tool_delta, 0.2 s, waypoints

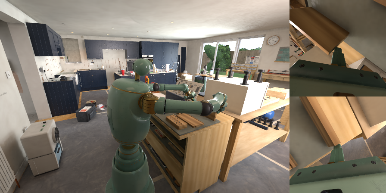R 635 471 952, 35 79 50, 89 -45 10, 0. L 531 472 1176, 64 75 -16, -40 50 77, 0. Base. Camera 1431, 0 32 95, 100 1 0

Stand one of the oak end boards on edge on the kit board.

R503499500500501500500 L502497500502500500501 B500500500
